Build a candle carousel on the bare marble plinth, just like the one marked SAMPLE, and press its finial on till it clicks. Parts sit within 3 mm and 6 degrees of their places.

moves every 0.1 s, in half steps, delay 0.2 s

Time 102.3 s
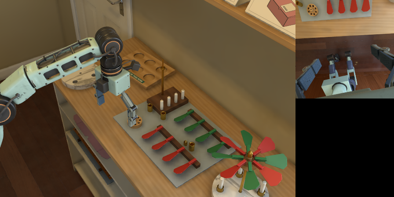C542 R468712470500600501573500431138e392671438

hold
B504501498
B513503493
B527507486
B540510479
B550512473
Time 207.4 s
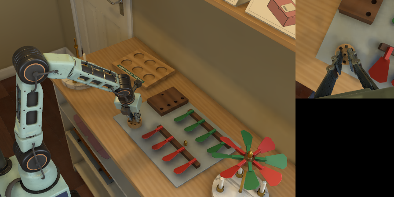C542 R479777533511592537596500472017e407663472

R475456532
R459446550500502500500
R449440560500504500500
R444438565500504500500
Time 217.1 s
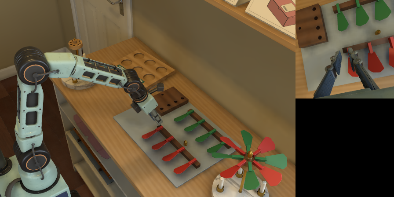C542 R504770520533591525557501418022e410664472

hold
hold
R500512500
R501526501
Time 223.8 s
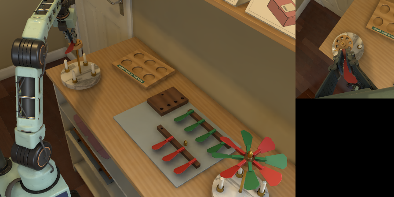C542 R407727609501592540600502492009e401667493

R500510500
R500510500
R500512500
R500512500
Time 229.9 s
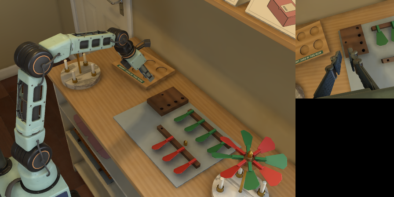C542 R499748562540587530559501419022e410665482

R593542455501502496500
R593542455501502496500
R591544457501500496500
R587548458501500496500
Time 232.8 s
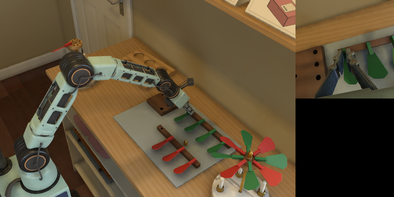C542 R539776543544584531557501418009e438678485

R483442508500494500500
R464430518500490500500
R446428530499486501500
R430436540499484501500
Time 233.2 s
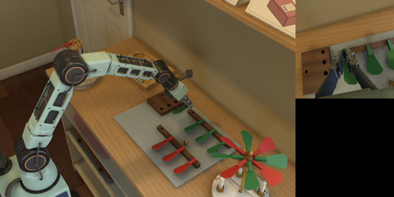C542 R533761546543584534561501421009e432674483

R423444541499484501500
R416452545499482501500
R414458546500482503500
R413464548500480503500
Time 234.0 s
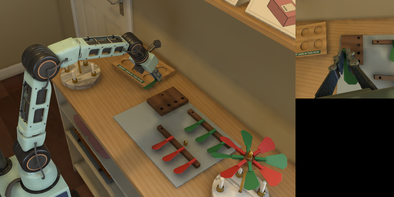C542 R498743565533584543579500439009e412665477

R411470549500478503500
R410470551499478501500
R410470551499478501500
R410470551501478501500
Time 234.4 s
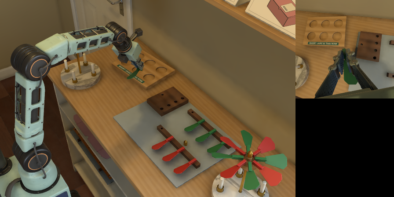C542 R477736577524585547589500455009e406664476

R410468551501478501500
R413470548499478501500
R410470551499478501500
R410472553500480500500
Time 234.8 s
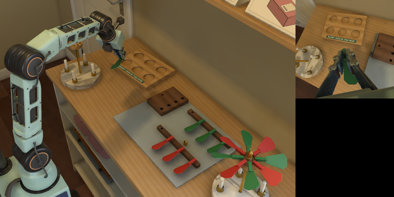C542 R457729587515585550595500470009e403663476

R413474551500482500500
R413476551500482503500
R413476551501484501500
R411482552501484501500
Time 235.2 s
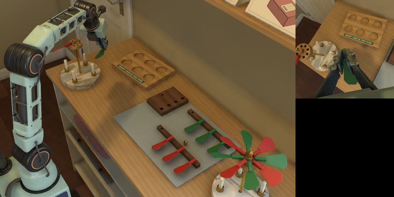C542 R440724597509586551598501482009e402664479

R416490551500486500500
R437498541500490500500
R457504530501494501500
R478504515
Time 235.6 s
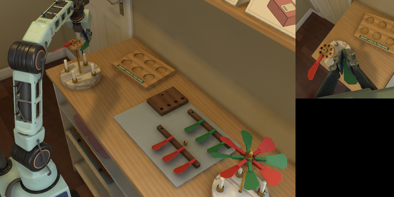C542 R422721607504586551600501492009e403665485

hold
hold
hold
R484500498
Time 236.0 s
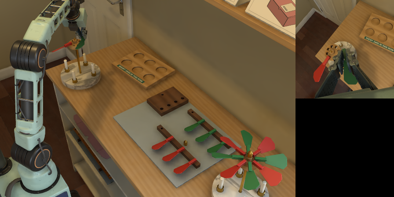C542 R419722609503586552600501493009e403665486

R465502495501502499500
R446504493503504497500
R444508493503506500500
R455518496
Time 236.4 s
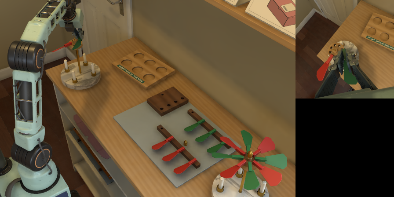C542 R413722608504585553600501491009e400664484

R477526500
R492520500
hold
hold
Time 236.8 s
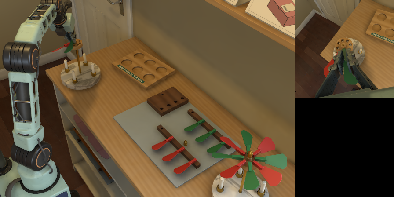C542 R406726608505585553599501489009e398664483

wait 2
R500506500
R500510500
R501512501
R500512500
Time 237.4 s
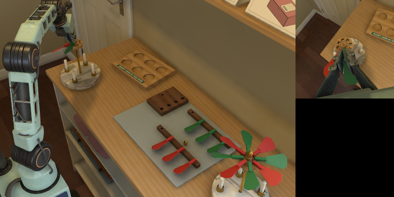C542 R406727608505585553599501489009e398664483

R500512500
R500510500
R500512500
R500512500
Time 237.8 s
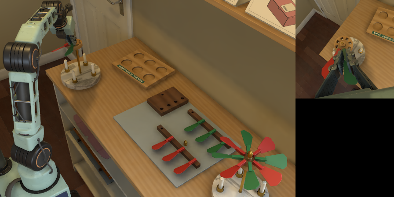C542 R406730608505585553599501489009e398664483

R500510500
hold
hold
hold
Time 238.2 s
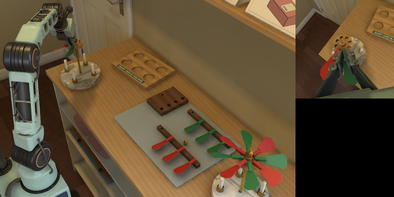C542 R406732608505585553599501489009e398664483

R499500501500504500500
R496500501500510500500
R493500501499518499500
R491500503499524499500
R490500504500528500500
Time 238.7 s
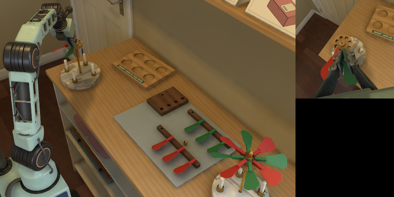C542 R406732608507585553599501484009e398664484

R487500504500532500500
R486500505500536500500
R487500507500536500500
R490498507500536500500
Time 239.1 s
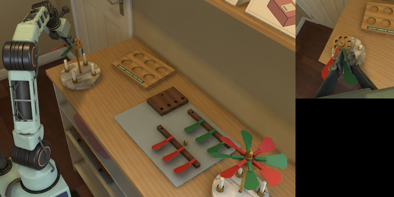C542 R403732609519585549593501462009e396665488

R489498508500534500500
R489500508500536500500
R490500510500534500500
R491500508500530500500
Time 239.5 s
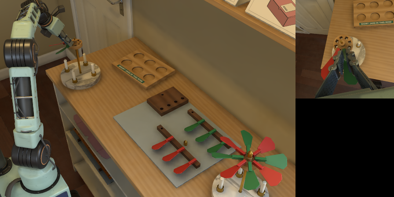C542 R401731610531585542579501439009e393668496

R493500507500526500500
R494500506500520500500
R497500506500514500500
hold
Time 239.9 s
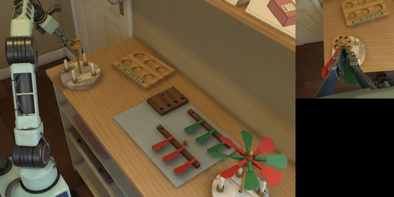C542 R399731612539586533564501423009e391671503

hold
hold
hold
R500500500500500500510
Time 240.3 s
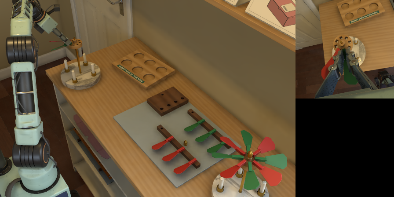C542 R399731612541586532561501420009e391672504

R500500500500500500506
hold
hold
hold
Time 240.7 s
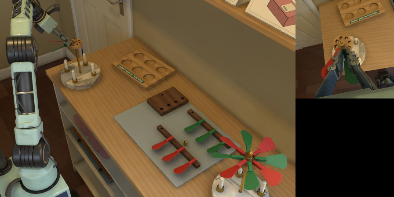C542 R399731612541586532561501420015e391672504

hold
hold
R500484500
R501468499500500500507
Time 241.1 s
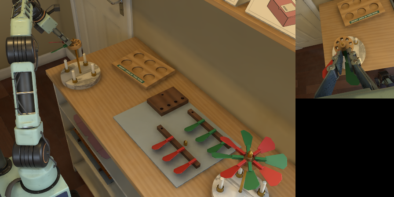C542 R399731612541586532561501420015e391672504

R504466496
R511474492
R534482478
R559488460
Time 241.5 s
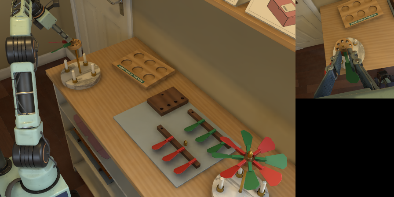C542 R400725611540586532561501421022e391671503

R577492448500500503500
R586498442
R592502440497502503500
R592502437
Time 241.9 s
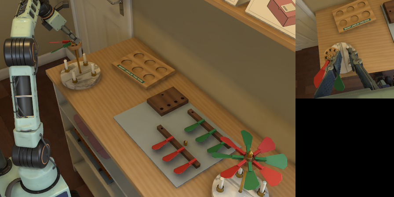C542 R415724601540586532561502421022e394666491

R589504439
R590506438499502501500
R592508437497502503500
R590510435
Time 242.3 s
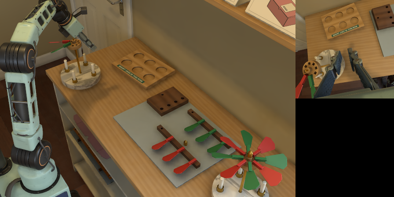C542 R435725588539587531560502420022e396663479

R586512434
R585514432499502501500
R583520431497502503500
R581524431
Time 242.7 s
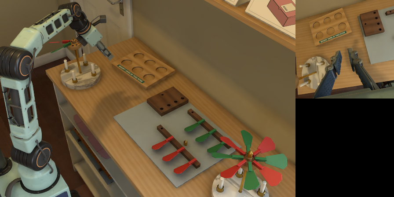C542 R455727574538588530559502420022e395662471

R581528428496502501500
R576530427
R571536426
R567540422499500501500
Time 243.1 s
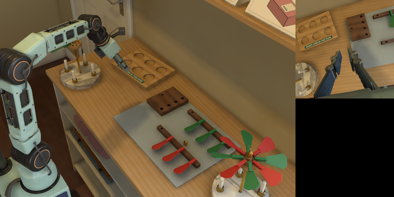C542 R474734556537589528559501419022e396661468

R561546422
R561550422497502503500
R557548423
R560550421499502501500
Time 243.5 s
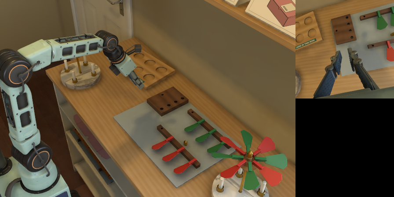C542 R486743542536589527558501419022e397661466

R558550422499502501500
R558550422
R557550423499500501500
R558550422
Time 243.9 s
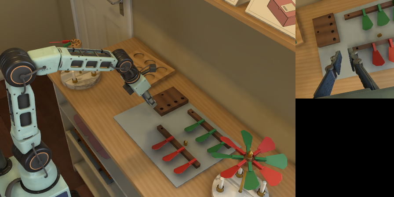C542 R499754525535590526558501418022e401662468

R555554428499502501500
R551558435
R538548453
R526538469
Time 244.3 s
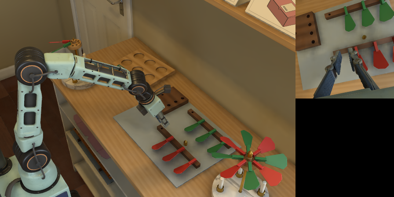C542 R513767507534591525557502418022e411664472

R513520488
R504506496
hold
hold
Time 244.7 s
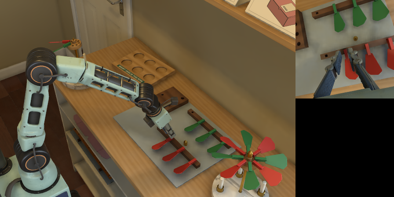C542 R515771505534591525557501418022e416665473

R500514500
R500526500
R500532500
R500526500499500499500
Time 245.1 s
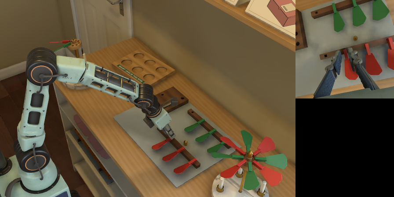C542 R515774505534591525557501418022e417666473

R500516500
hold
hold
R500500500500500500478
